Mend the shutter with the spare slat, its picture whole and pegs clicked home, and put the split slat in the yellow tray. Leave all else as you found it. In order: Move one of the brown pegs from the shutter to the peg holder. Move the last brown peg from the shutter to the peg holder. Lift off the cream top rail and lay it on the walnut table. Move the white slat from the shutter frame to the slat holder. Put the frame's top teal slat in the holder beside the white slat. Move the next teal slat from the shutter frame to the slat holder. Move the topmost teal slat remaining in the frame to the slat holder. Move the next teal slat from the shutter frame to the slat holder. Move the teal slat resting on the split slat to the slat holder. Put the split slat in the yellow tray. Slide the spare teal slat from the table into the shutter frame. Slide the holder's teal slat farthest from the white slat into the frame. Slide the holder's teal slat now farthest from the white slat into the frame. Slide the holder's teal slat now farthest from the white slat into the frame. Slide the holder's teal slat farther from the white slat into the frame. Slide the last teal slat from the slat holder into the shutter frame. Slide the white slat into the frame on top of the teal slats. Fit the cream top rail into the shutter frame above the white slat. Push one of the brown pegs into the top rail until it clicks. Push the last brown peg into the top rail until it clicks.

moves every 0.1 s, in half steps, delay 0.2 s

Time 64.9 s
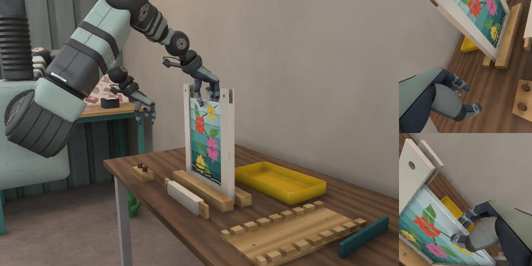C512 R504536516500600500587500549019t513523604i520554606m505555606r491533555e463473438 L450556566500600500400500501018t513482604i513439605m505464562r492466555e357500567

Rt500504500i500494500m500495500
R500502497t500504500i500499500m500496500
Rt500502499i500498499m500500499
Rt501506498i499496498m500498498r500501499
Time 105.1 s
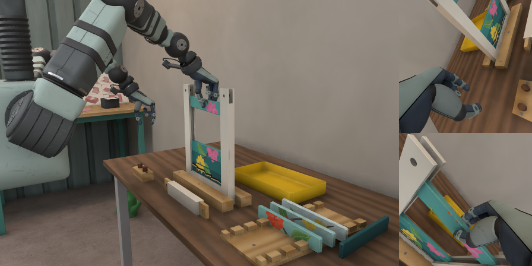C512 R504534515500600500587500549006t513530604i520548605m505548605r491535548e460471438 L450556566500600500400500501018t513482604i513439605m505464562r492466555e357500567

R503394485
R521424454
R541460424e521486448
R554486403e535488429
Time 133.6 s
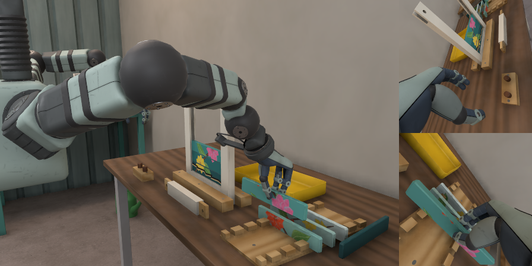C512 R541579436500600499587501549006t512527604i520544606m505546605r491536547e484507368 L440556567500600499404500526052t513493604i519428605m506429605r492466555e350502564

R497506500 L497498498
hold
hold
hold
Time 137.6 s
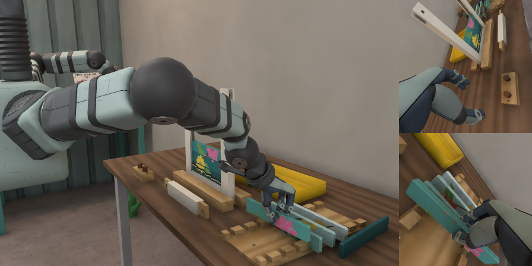C512 R542592436504600501589496546006t513527605i520544606m505546605r491536547e487512369 L440556567500600500404500526052t513493604i519428605m506429605r492466555e350503565

R500526497
R498524499
R497520500
R498518499
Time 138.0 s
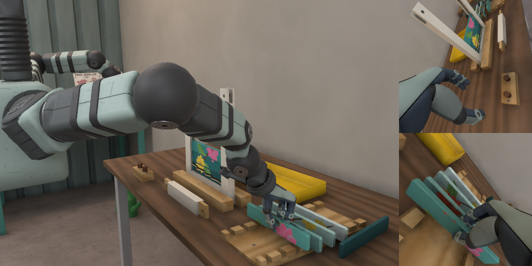C512 R542597436502600503590497544006t513527605i520544606m505546605r491536547e488514370 L440556567500600500404500526052t513493604i519428605m506429605r492466555e350503565

R498510499
Rt502511497i498492497m500497499
R498498499
hold
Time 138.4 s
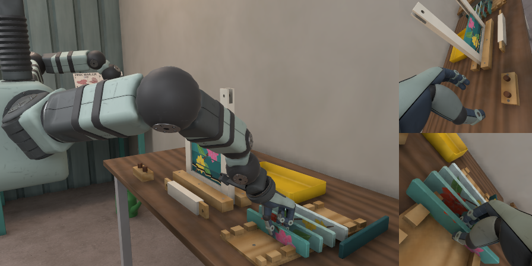C512 R542600436502600503590497544006t513527605i520544606m505546605r491536547e489515371 L440556567500600500404500526052t513493604i519428605m506429605r492466555e350503565

hold
hold
R500500500t501506498i498496498m500498499
Rt500501500i499500500m499500500
Rt500499500i500501500m500501500
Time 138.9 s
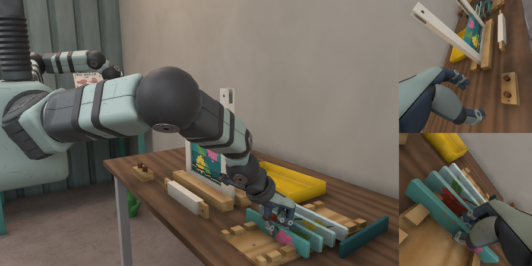C512 R542600436502600503590497544006t513527605i521544606m506546605r491536547e489515371 L440556567500600500404500526052t513493604i519428605m506429605r492466555e350503565

R498498499
R497496498t500499500i501501500m500502500
R497490498i500502500m500502500
R495472496t501496500i500505500m500505500
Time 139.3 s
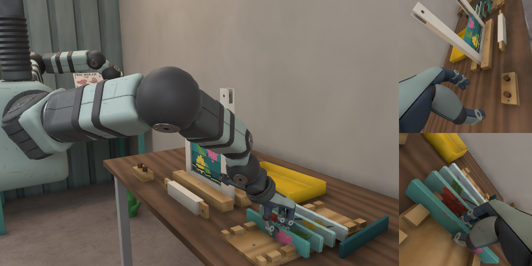C512 R542600436502600503590497544009t512525605i521545606m506547605r491536547e489515371 L440556567500600500404500526052t513493604i519428605m506429605r492466555e350503565

R491452498t500494499i499511499m500508500r500499504
R477434511t500496499
R461426526502498501500t500499500i499506500r500499504
R442436545499496502500t500502500i500502500r500499504
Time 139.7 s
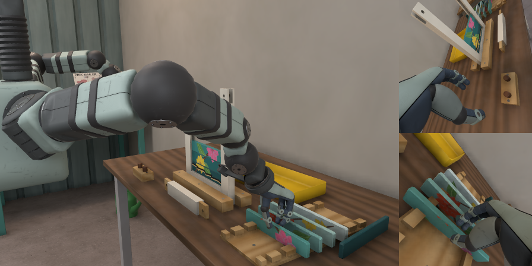C512 R541593436502600503590497544019t513521605i520552605m506553605r491536549e487513369 L440556567500600500404500526052t513493604i519428605m506429605r492466555e350503565

R430454558497496500500r500499504
R421464566497496500500e512458551
R419466567496496502500t500501500r500499502
R421468566498496503500
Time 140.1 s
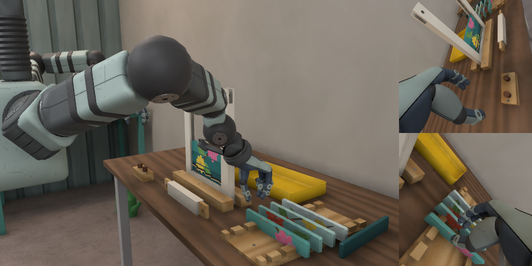C512 R528581446502600502589497546022t512522605i520556605m505556605r491534554e486505372 L440556567500600500404500526052t513493604i519428605m506429605r492466555e350503565

R426466570499496502500
R431466574
R435466579500498500500
R441464583e486460597
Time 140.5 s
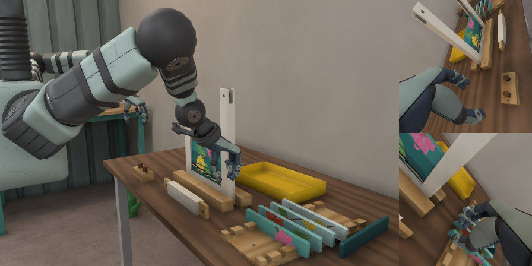C512 R512574460500600500587500549021t513522605i520556605m505556605r491534555e488494387 L440556567500600500404500526052t513493604i519428605m506429605r492466555e350503565

R444464586
R450466588
R458468591
R477472595
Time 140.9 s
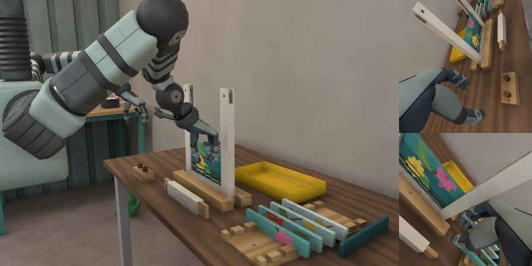C512 R500567479500600500587500549021t513522605i520556605m505556605r491534555e484484407 L440557567500600500404500526052t513493604i519428605m506429605r492466555e350503565

R499478599
R522486598
R537494592
R537518574e501540566
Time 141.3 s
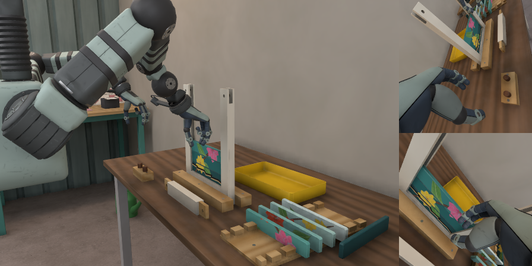C512 R496562500500600500587500549021t513522605i520556605m505556605r491534555e478481427 L440556567500600500404500526052t513493604i519428605m506429605r492466555e350503565

R529538556
R516548529
R505544506
R500526497
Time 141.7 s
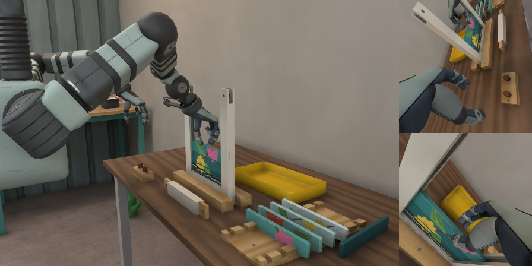C512 R503567515500600500587500550021t513522605i520556605m505556605r491534555e477488441 L440557567500600500404500526052t513493604i519428605m506429605r492466555e350503565

hold
R498498496500500500500
hold
R500498497t500502500i500499500m500498500
R501500496t500505500i500495500m500495500
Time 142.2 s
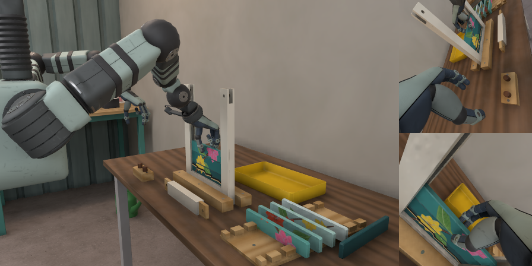C512 R503572516500600500587500550021t513522605i520556605m505556605r491534555e478492443 L440556567500600500404500526052t513493604i519428605m506429605r492466555e350503565

R501502496t500505500m500495500
R501502496t500505500i500495500m500495500
R501502496t500505500i500495500m500495500
R500502497t500505500i500495500m500495500
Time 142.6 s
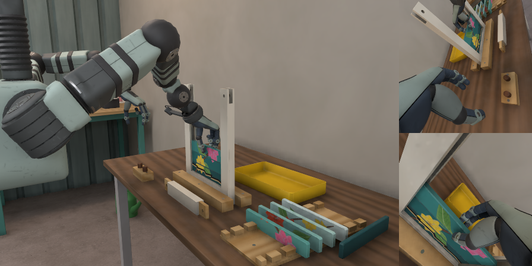C512 R503572516500600500587500550013t513527605i520552605m505552605r491534555e478492443 L440556567500600499404500526052t513493604i519428605m506429605r492466555e350503565

R500502497t500503500i500495500
Rt500503499i499499500m500498499
Rt501508497i499498499m499497498r500500499
Rt501512496i499496498m499495497r500500497
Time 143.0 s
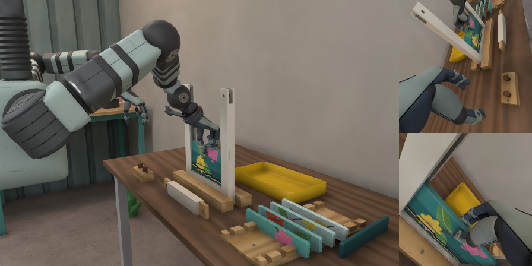C512 R504573515500600500587500550007t513528605i521548606m506548606r491534555e478492443 L440556567500600500404500526052t513493604i519428605m506429605r492466555e350503565

hold
Ri499495498
R498498496r500500498
R498496496r500500498
R500492497
R498472499r500500498
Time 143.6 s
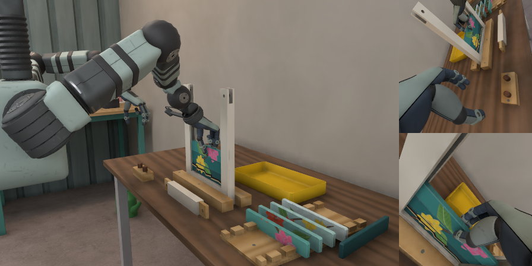C512 R503573515500600500587500550006t513530605i520548605m505548605r491534552e478492443 L440557567500600499404500526052t513493604i519428605m506429605r492466555e350503565

R498448499
R500420497r500501498
R500400497
R498390496
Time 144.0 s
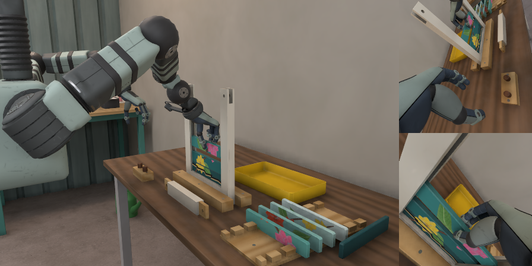C512 R503567515500600500587500550006t512530605i520548605m505548605r491534550e477489442 L440557567500600499404500526052t513493604i519428605m506429605r492466555e350503565

R498388496r500501499
R497388498e468468494
R497388498
R498390496
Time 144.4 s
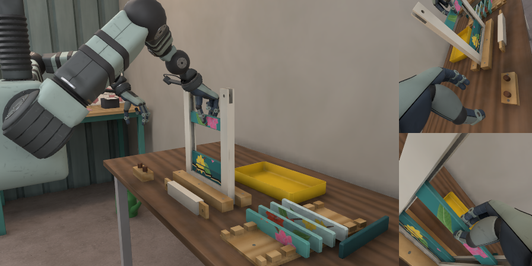C512 R504545515500600500587500550006t512530605i520548605m505548605r491535548e471479438 L440556567500600499404500526052t513493604i519428605m506429605r492466555e350503565

R499388494r500501499
R504392488
R509402474
R526438445
